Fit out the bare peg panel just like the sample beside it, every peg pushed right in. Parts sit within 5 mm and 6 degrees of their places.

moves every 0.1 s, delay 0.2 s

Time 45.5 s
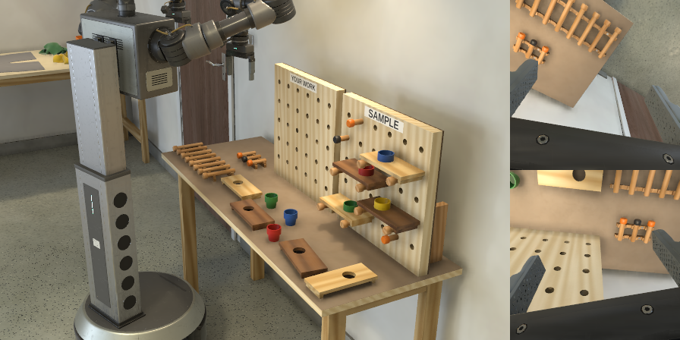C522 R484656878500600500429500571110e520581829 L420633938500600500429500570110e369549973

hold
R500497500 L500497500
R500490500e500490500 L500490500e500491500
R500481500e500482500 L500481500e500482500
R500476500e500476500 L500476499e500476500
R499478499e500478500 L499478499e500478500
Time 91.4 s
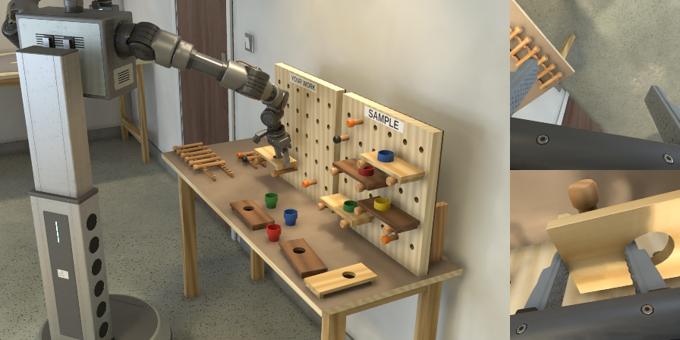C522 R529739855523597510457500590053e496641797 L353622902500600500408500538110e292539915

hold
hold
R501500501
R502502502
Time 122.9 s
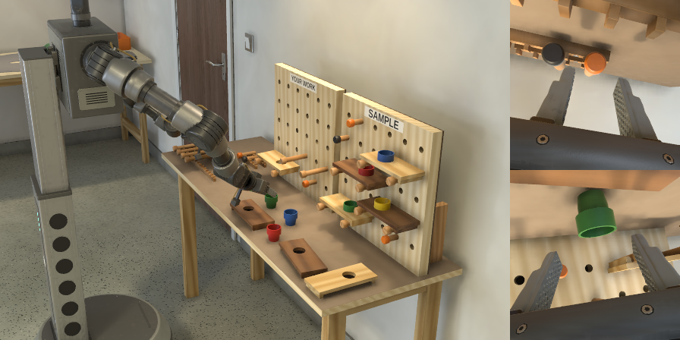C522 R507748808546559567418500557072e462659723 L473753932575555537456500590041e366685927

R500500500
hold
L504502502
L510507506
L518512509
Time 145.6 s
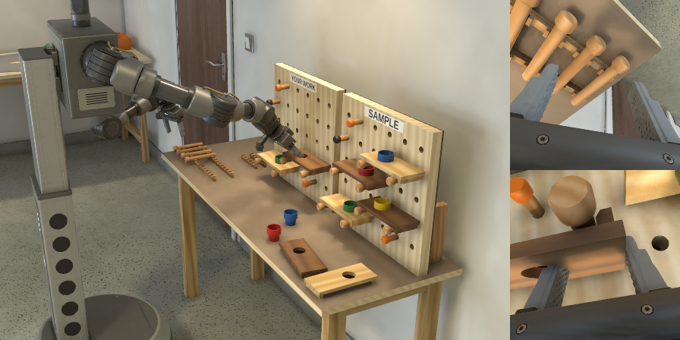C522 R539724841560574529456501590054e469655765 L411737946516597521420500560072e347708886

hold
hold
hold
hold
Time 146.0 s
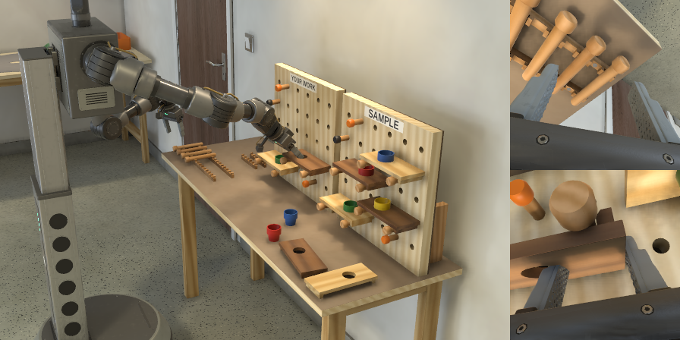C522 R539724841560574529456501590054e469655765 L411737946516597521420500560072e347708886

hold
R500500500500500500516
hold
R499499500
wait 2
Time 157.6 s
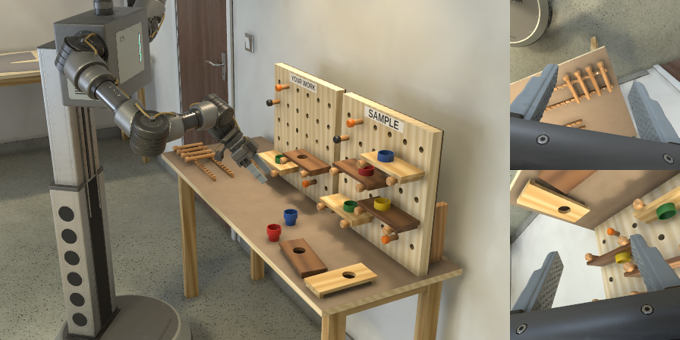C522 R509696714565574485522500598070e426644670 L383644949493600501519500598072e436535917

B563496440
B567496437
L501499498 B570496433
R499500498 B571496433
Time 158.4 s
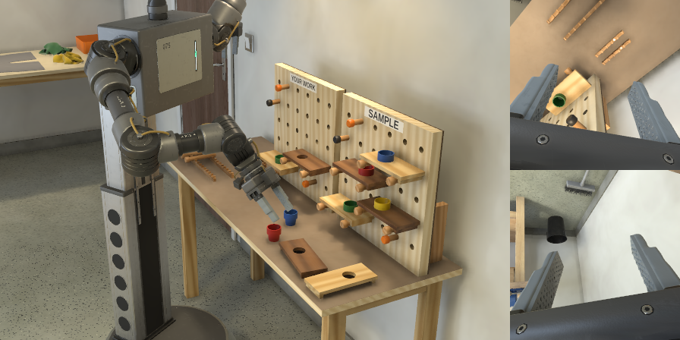C522 R516696644555575462556500583070e423644633 L487644908494600504554500584072e525535858

R500501498500501500500 B570495432
B568495434
R498499501 B566496438
B563496441
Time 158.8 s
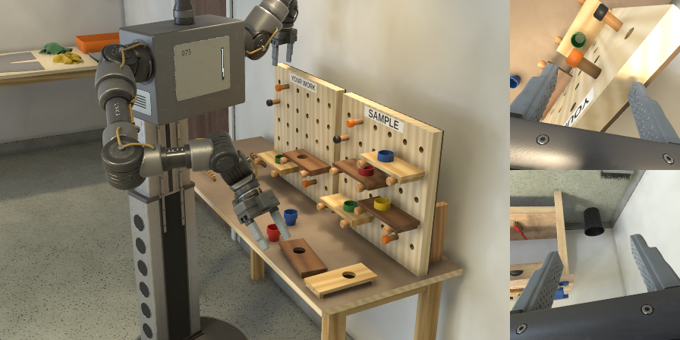C522 R509696605545575451573501568070e415644614 L536644869495600505571500571072e562535813

B558496446
B554497449
B548497455
L498499502 B542498460
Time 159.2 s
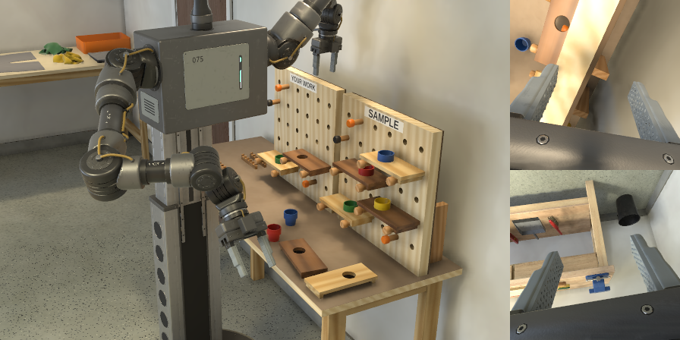C522 R496696574536575444584500554070e407644600 L569644830496600506582500557072e584535771

R499498502 B536498467
L497500504 B530498474
B522499479
B515499488
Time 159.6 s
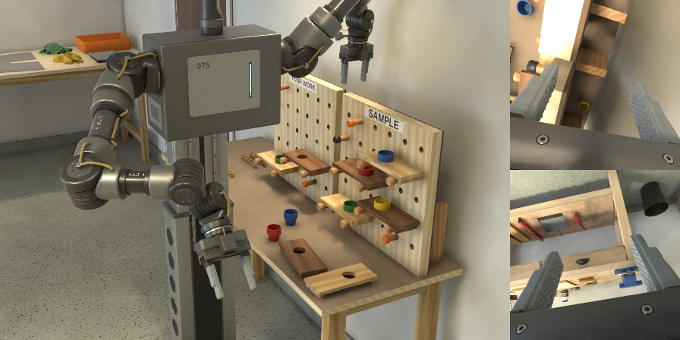C522 R485696555529575440590500544070e400644592 L587643801496600507588500547072e595535743

R501498502500499500500 L499500503 B507499494
hold
hold
R499499502
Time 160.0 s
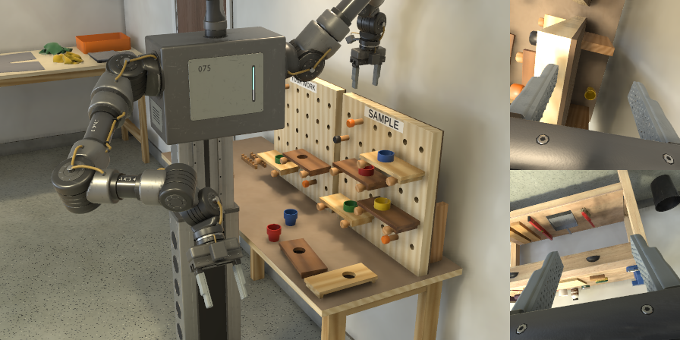C522 R483696549528575440591500542070e399644590 L591643792497600507589500545072e597535737

hold
hold
hold
hold
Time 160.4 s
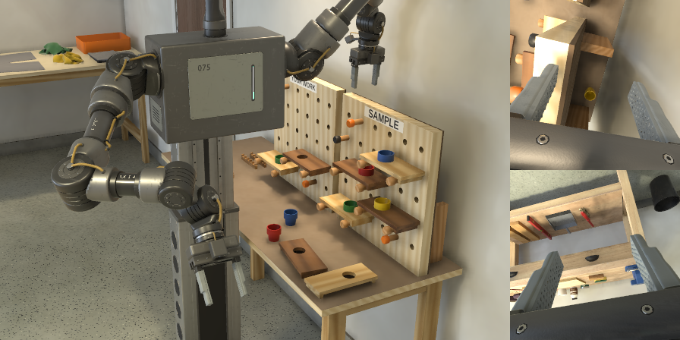C522 R482696550528575439591500542070e398644590 L591643793497600506590500544072e597535737

hold
hold
hold
L501500498500500500496 B500500500
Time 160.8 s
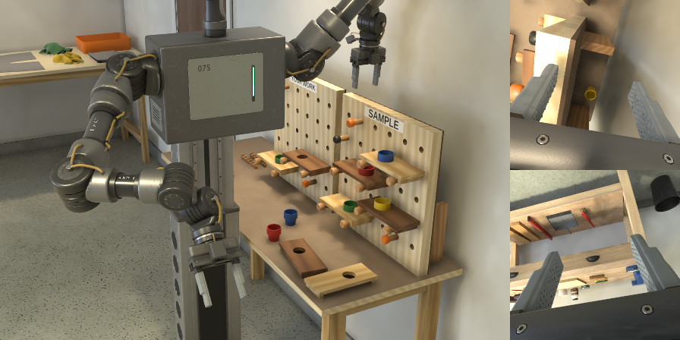C522 R482696550528575439591500542070e398644590 L591643792497600506590500544072e597535736

L507500492498500499500
L515500483495500497500e503502495
L527501472490500495500e505503494
L536502463487500494500e501500497
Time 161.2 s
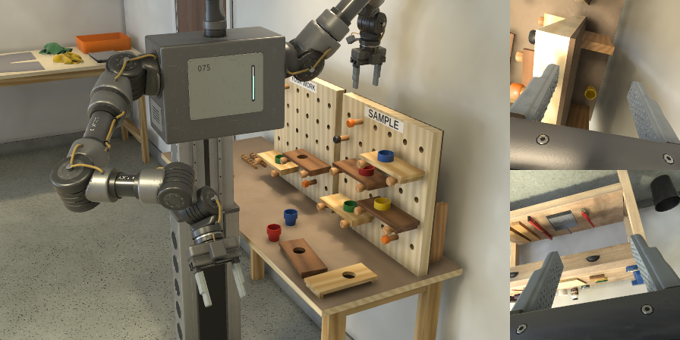C522 R482696550528575439591500542070e398644590 L593643790498600505590500544068e597535735

L542502457485501493500e500500498
L542503455485501492500e503504499
L535509461487500494500e507508502
L526517469491500495500e509510506
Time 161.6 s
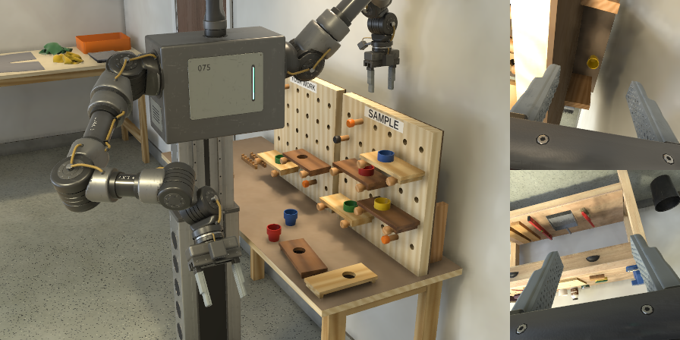C522 R482696550528575439591500542070e398644590 L607644776506599488590500544068e598536734

L517530479495500497500
L510541484
L507547487
L507548487
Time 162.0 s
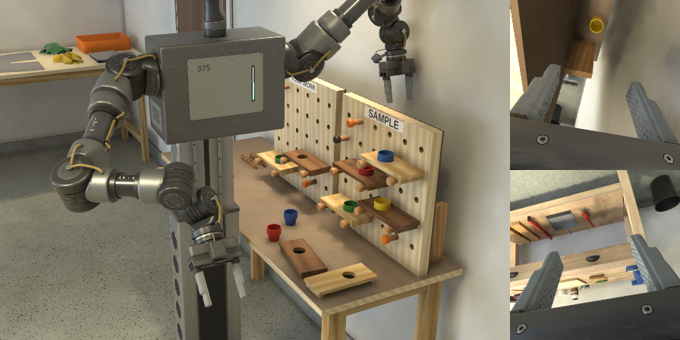C522 R482696550528575439591500542070e398644590 L617653764511597477590500543068e604542736

L506548488e522533509
L506547487e521534508
L506547488e519534509
L506546487e517534510
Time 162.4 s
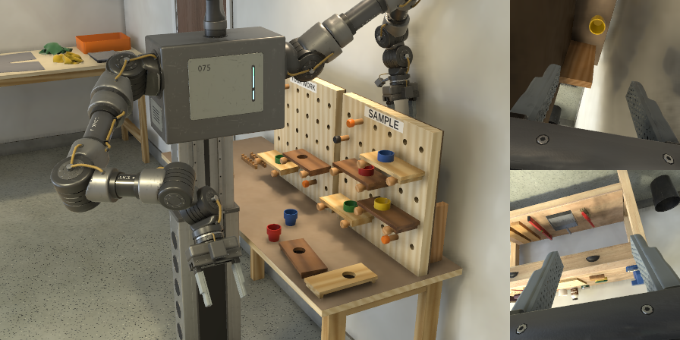C522 R482696550528575439591500542070e398644590 L619672759511597477590500544068e613555740

L506547488e515534512
L506547487
L507545487501500499500
L507544487
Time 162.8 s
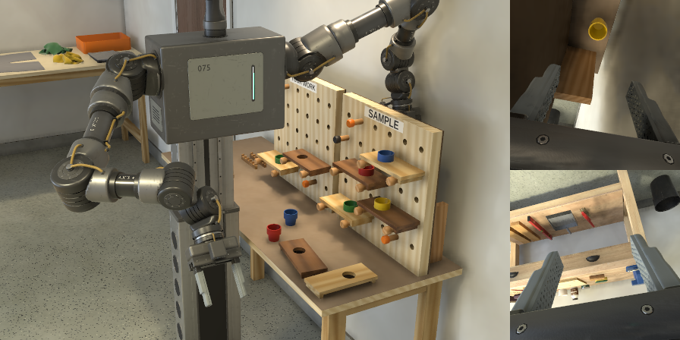C522 R482696550528575439591500542070e398644590 L622691754511597477590500544068e619569745

L506543488501500498500
L507542488
L507542488501500498500
L507542488501500498500
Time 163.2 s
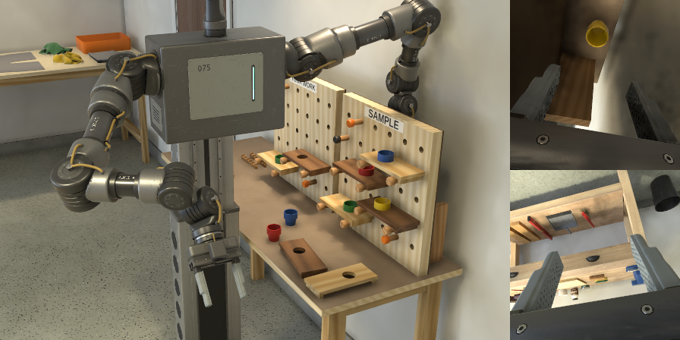C522 R482696550528575440591500542070e398644590 L625709749513597477590498543068e622583750

L507542488501500498500
L508542488501500498500
L507542488501500498500
L507540488501500498500
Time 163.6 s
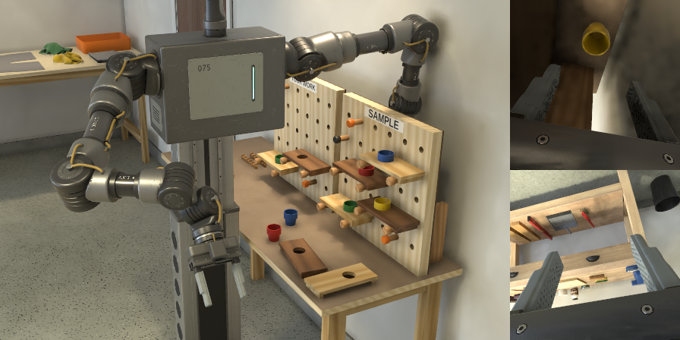C522 R482696550528575439591500542070e398644590 L628726744515596478590496543068e622598756

L505533490
L504525493501500499500
L502513496
L501505498
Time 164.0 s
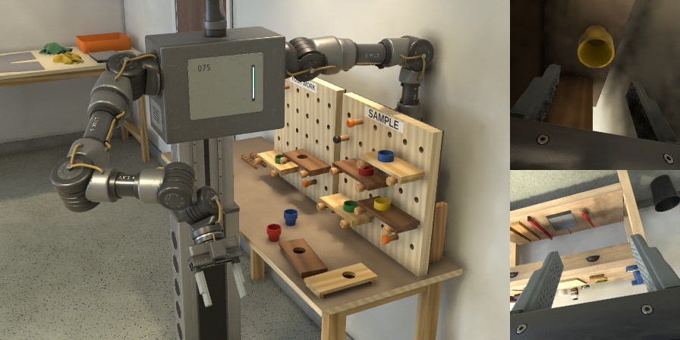C522 R482696550528575439591500542070e398644590 L630741739517596479590494543068e621612760

hold
hold
hold
L501509500
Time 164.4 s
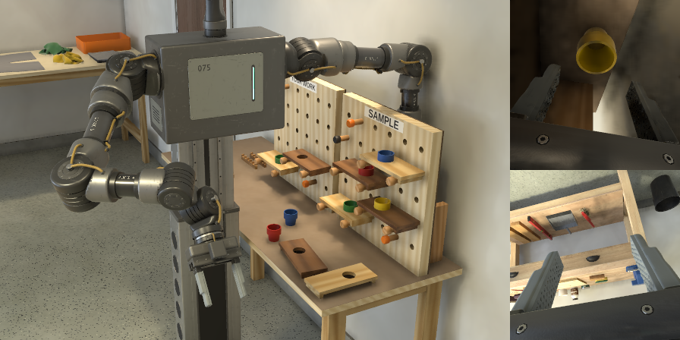C522 R482696550528575439591500542070e398644590 L631743738517596480590493543068e621613760

L502519499
L502527498
L503528498
L503526498
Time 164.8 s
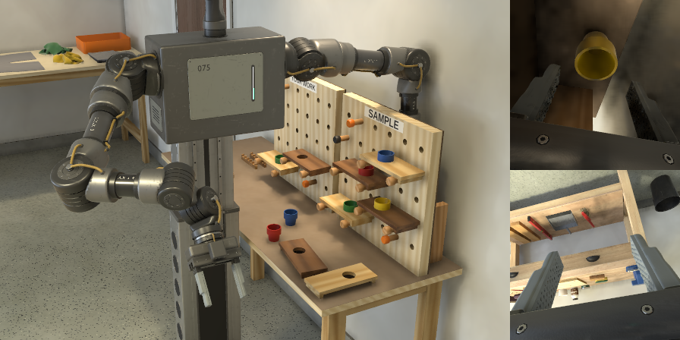C522 R482696550528575439591500542070e398644590 L631749738517596480590493543068e619619762

L502521498500499499474
L501512499
L501505500500500500500
L501501500
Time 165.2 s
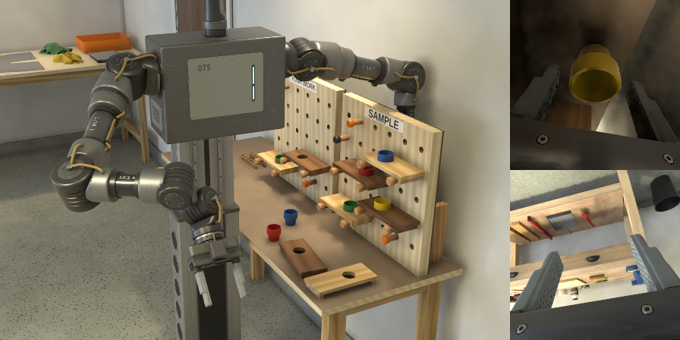C522 R482696550528575439591500542070e398644590 L632758737518596480590493544062e617628762

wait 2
L500501500500500500493
L500501500500500500504
L499499500
L499491500
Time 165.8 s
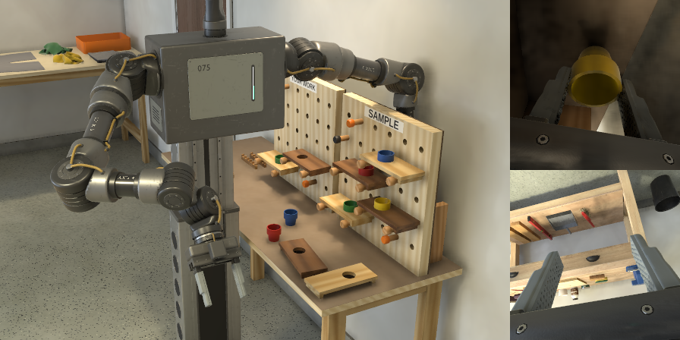C522 R482696550528575439591500542070e398644590 L632758737517596480590493543048e617629762

L500481500
L500471500
L499464501
L497460503
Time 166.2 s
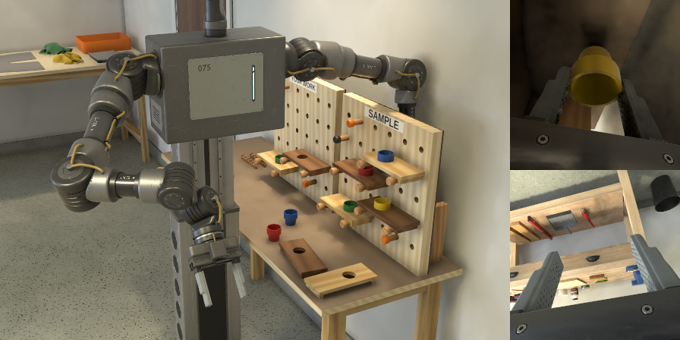C522 R482696550528575439591500542070e398644590 L632752737517596480590493544048e619622762

L496459505
L494458509499500501500
L492457512499500502500
L490456514499500503500
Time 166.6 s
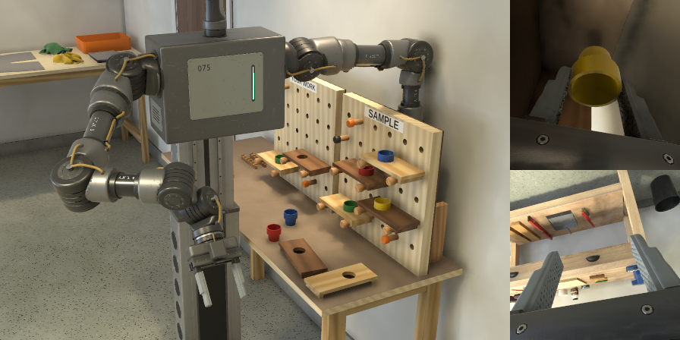C522 R482696550528575439591500542070e398644590 L631735739517596479590493544048e622605758

L490456514
L490455515499500502500
L490455515499500502500
L489456516499500502500
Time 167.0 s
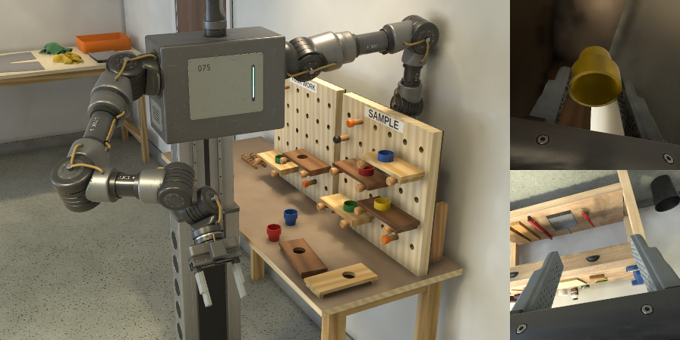C522 R482696550528575439591500542070e398644590 L627718745514597479590496544048e622588752

L489456517499500502500
L489455519500500502500
L489455520501500502500
L489454521502500502500e491468483
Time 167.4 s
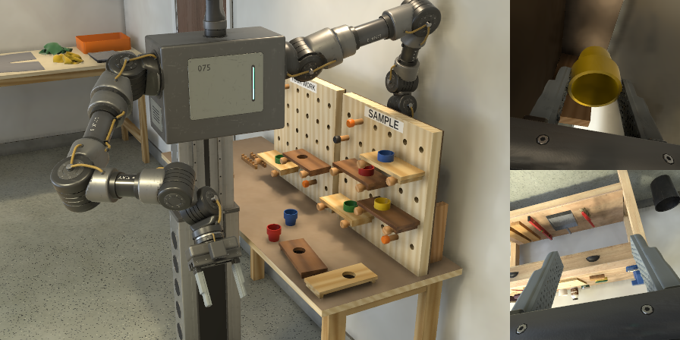C522 R482696550528575439591500542070e398644590 L623700752512597478590499544048e620574747

L488454522503500502500
L488454524504500502500
L488455524504500502500
L488454525504501503500
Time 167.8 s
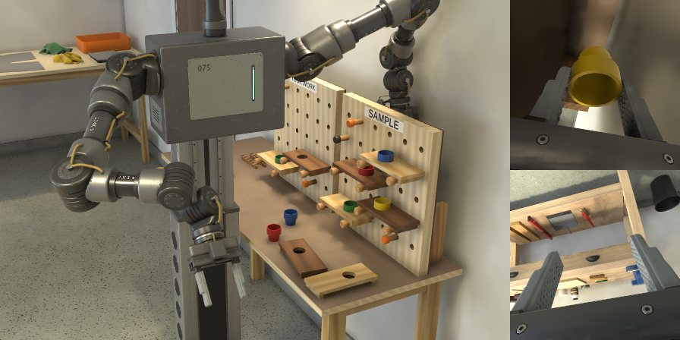C522 R482696550528575439591500542070e398644590 L618681761510598482590499544048e616561740

L487454525504500503500e485473487
L487454525504500502500e485475488
L488455524504500502500e484477490
L488454524504500502500e483477491
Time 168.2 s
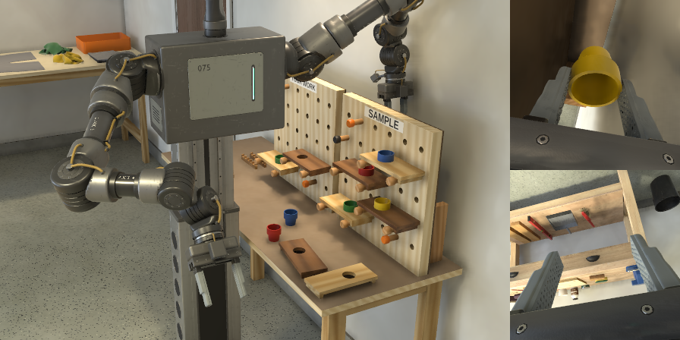C522 R482696550528575439591500542070e398644590 L613663771507599487590500544048e610549735

L488454525504500502500
L488454525504500502500
L487456524504500502500
L485461519503500502500
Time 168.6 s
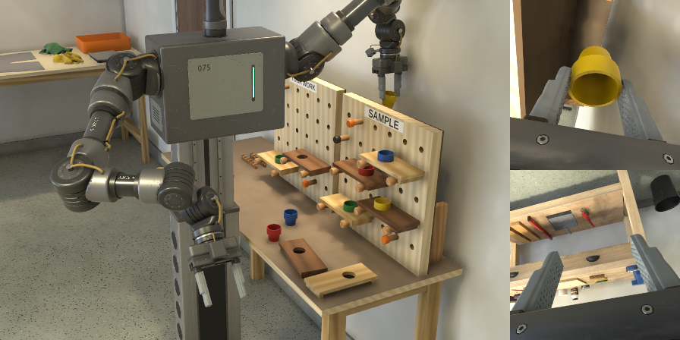C522 R482696550528575439591500542070e398644590 L609644780504600493590499544048e602540732

L482468512502500502500
L475479500502500502500e495495486
L468490490e505504482
L470497486e507506484
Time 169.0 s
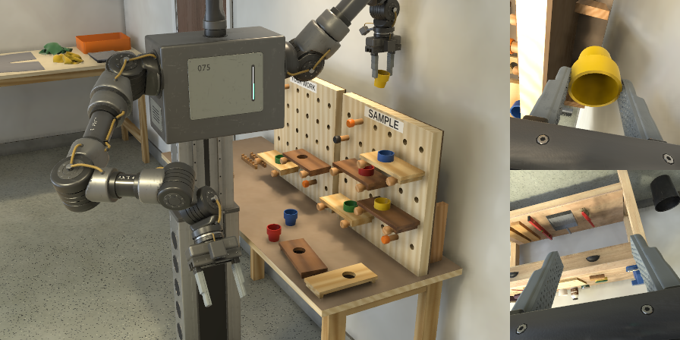C522 R482696550528575439591500542070e398644590 L601631786502600496590500544048e596534729

L478499488e502502491
L488500494e500500496
L495500499
hold
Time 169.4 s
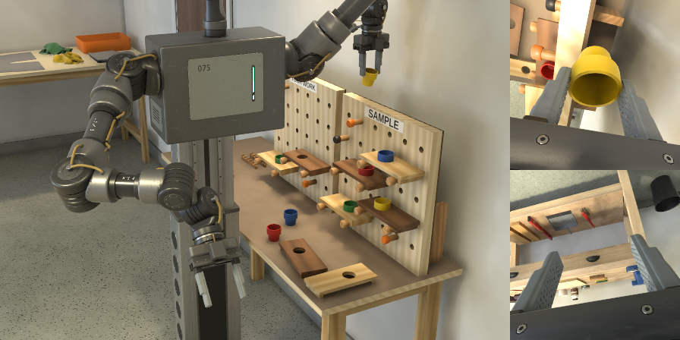C522 R482696550528575440591500542070e398644590 L592630781502600497590500544048e598535725

hold
hold
B499500502
B497500507
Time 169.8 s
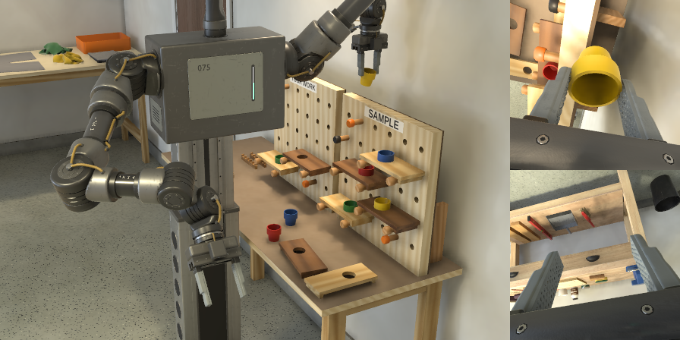C522 R482696550528575439591500542070e398644590 L592631781501600497590500544048e598535725

B493500514
B489500522
B485500530
R501498503 L499500504 B481499537
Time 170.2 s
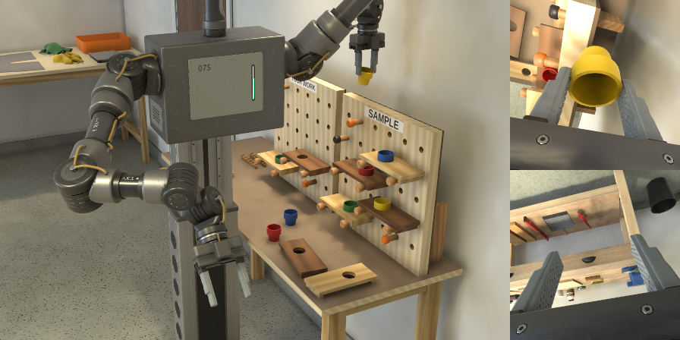C522 R487696553530575441589500545070e402644590 L588630788501600497588500547048e597535732

R501499502 B478499543
B475499549
B472499555
B469498561
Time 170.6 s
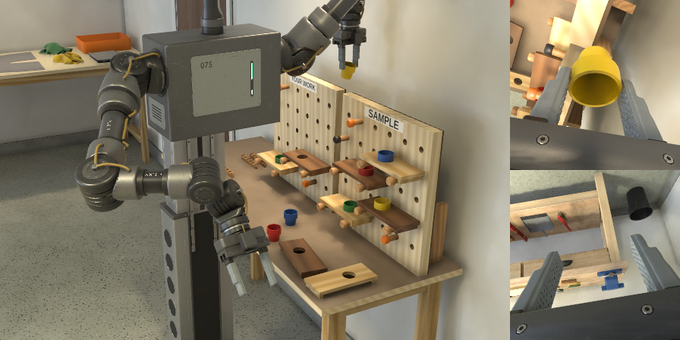C522 R504696565537575445583500556070e415644591 L574630812502600497581500558048e589535757

R500499501 B467498566
L498500502 B465498570
B462497575
B460497580
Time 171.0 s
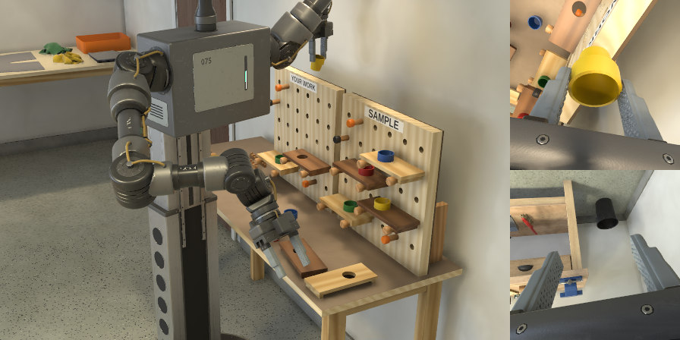C522 R526696588547575453570500571070e434644596 L547630843502600498569500572048e573535792

R499499501 B459497581
B459497581
B457496585
B457496586
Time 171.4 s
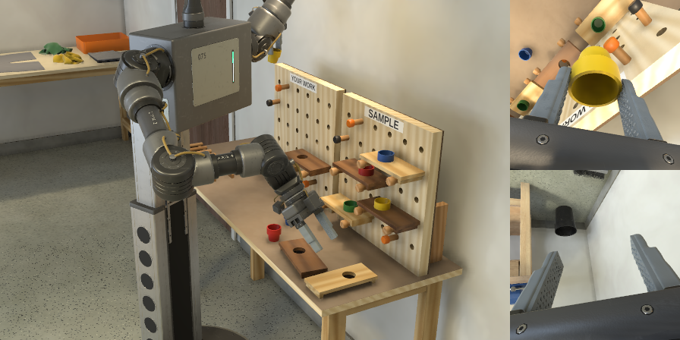C522 R547696622557575466551500586070e455644607 L506631874503600498549500587048e543535831

L498500500 B458496583
B459497581
B459497580
B459497580
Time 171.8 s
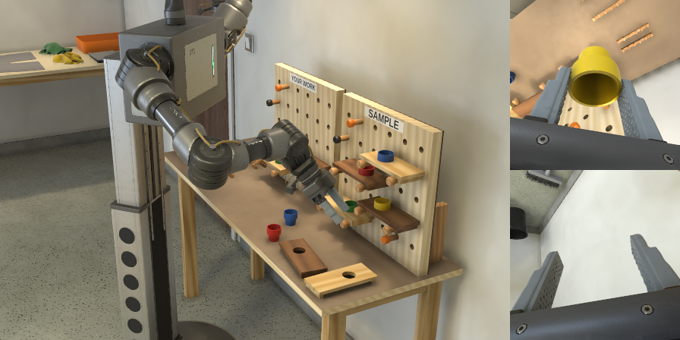C522 R559696661564575481528501596070e474644624 L455631895503600499526500597048e502535863

B461497578
L500499499 B463497574
B465497570
B467497565
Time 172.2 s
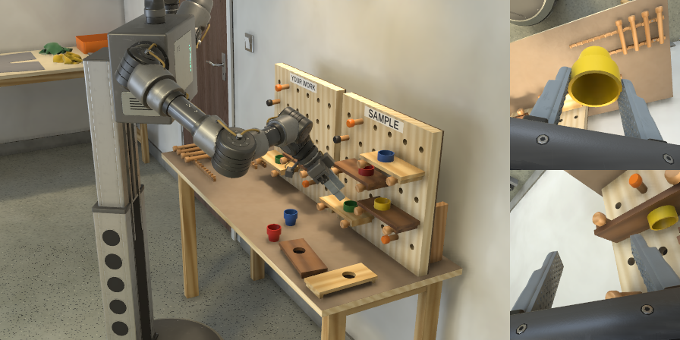C522 R561696699567575497505500600070e487644643 L406631902503600500503500600048e459535882

B470497559
B473498552
R500500498 B476498545
L502499499 B480498539
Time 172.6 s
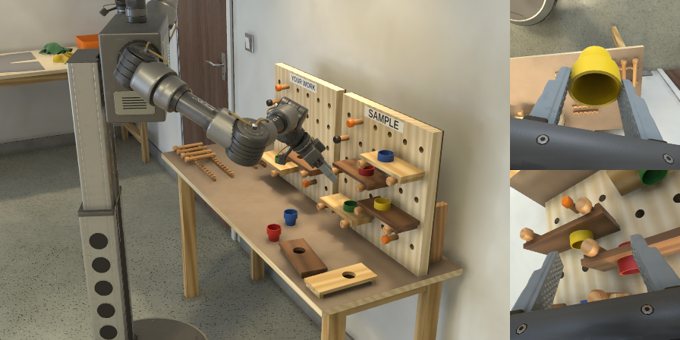C522 R557696729566575509486500599070e494644660 L366631900504600500484500599048e422535889

R501501499 B483498534
L503500500 B486499527
R501501499 B490499520
B494499512
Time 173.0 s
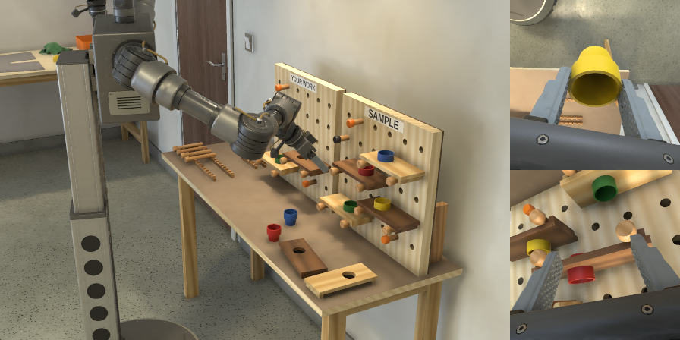C522 R551696745565575516476500597070e496644670 L344631895503600501474500596048e401535891

R502501498 L502499500
hold
hold
hold
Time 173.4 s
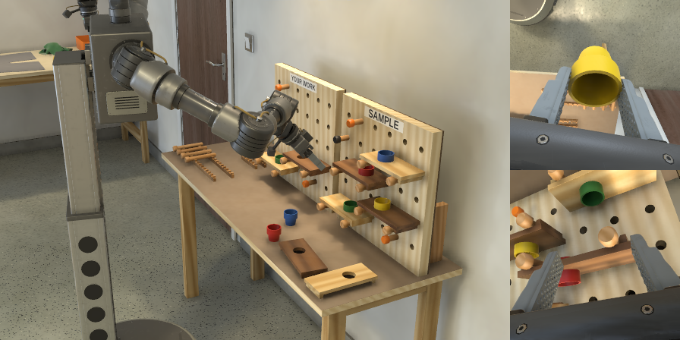C522 R550696747564575517474500597070e496644671 L341631894503600501472500596048e398535891

R499499500
hold
hold
hold
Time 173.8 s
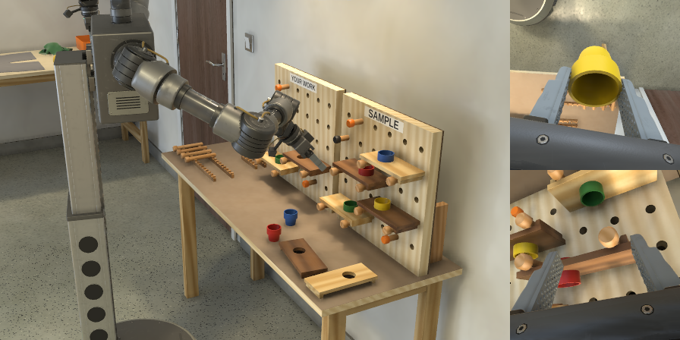C522 R550696747564575517474500596070e497644671 L341630894503600501472500596048e398535891

L501500499
hold
hold
R495504493 L502509502499501500500 B500500500
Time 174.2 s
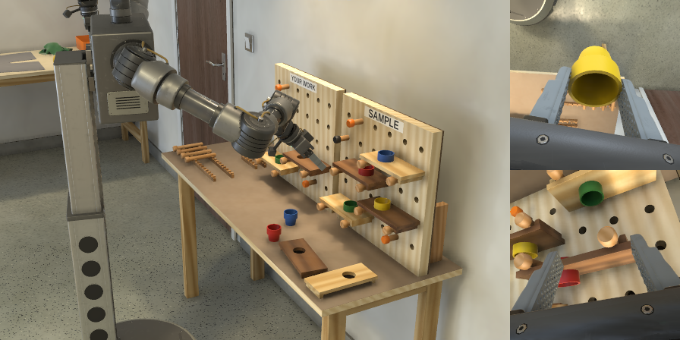C522 R550696747564575517474500596070e497644672 L341631894503600501472500596048e397535891

R489510485500499500500 L504521503498503499500
R480519473500498501500 L509537506496505499500
R474524464500497501500 L512549508495506498500
R468530456500497501500 L516560508495507498500e494538532
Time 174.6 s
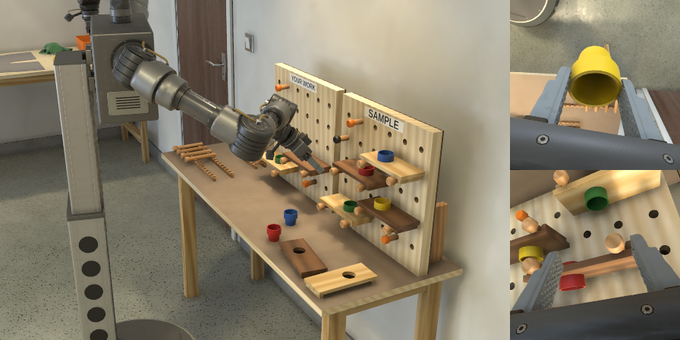C522 R547699742564575518472500596070e493646665 L342638895504600498475503597048e397539895

R465533451500496501500 L518566507495508497500e493542533
R464535449500496501500 L522568504495507497500e492543529
R465534450500496500500 L525567501496507496500e490539524
R467532453500497500500 L530566497497506495500e487539521
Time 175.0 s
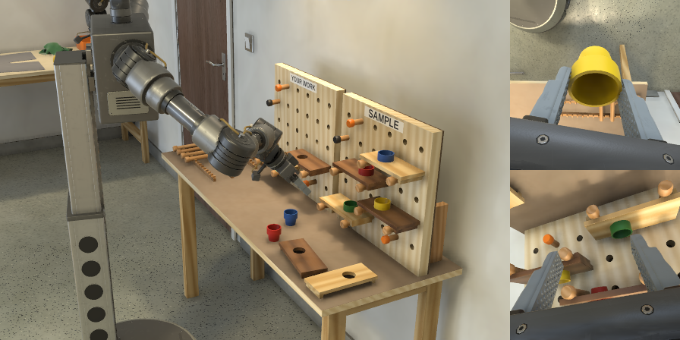C522 R533712724562576521468500595070e478647644 L350663898507599489485512598048e394555908

R471527459500497500500 L532564494498505494500e484538519
R479520470 L536561492499504493500
R486513480500498500500 L540559491500503492500
R493507490 L545556489500501491500
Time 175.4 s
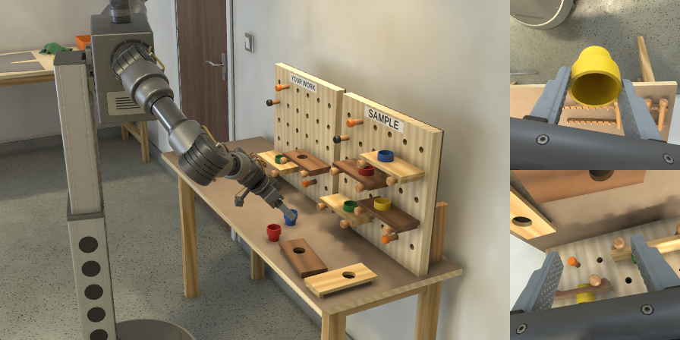C522 R521723707560576523464500593070e464646630 L362690896514598485494516599048e388571915

L548553488501500491500
L552549488503499490500
L556545489504497489500
L560540492505494488500
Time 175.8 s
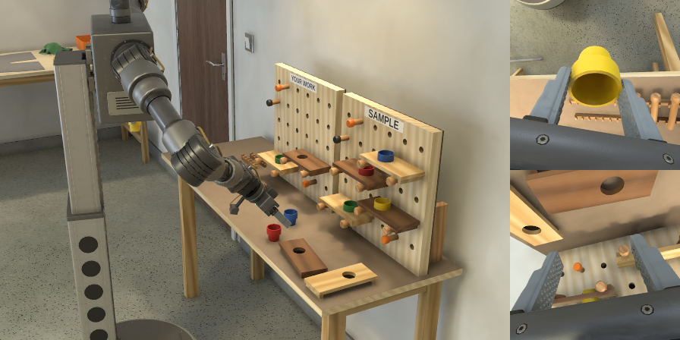C522 R520725705560576523463500593070e462645628 L381711891527595486497515599048e377587920

L565534497507490488500
L568526507509486487500
L569519517511482487500
L561510527512479488500
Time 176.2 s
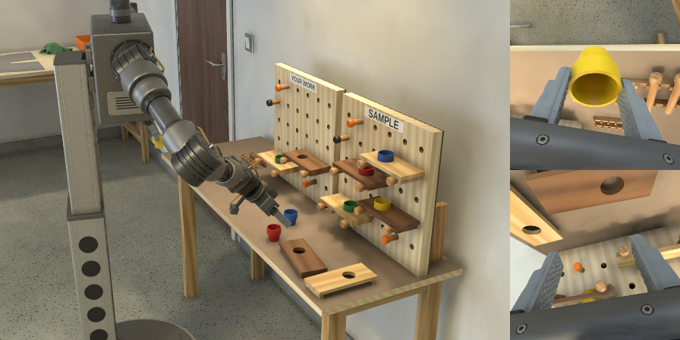C522 R519725705560576523463500593070e462646628 L407726890543590499486508599048e367607920

L551503533512478490500
L535498530510482493500
L522497522507487496500
L511498512504493498500
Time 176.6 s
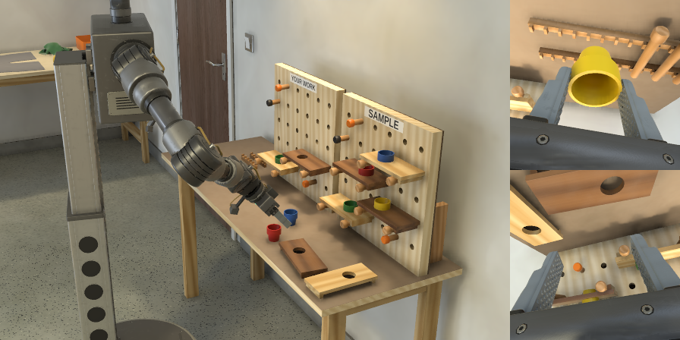C522 R520725705560576523463500593070e462646628 L428728901552582525460497592048e365622917

hold
hold
hold
L507498494500502500500
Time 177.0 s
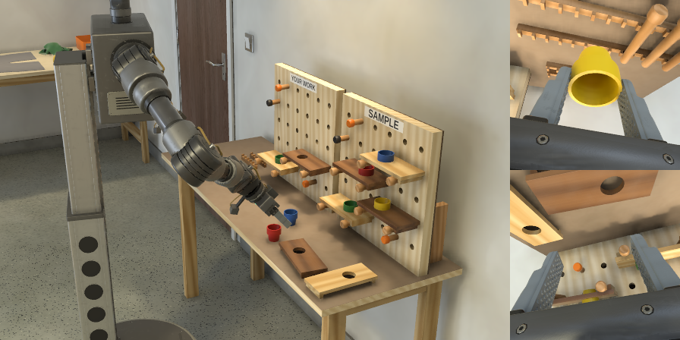C522 R520725705560576523463500593070e462646628 L431728904551580531454494589048e365624917

L517496487500504501500
L529491478499506503500
L539486470498508504500
L546482464498510505500
L548480463498511505500
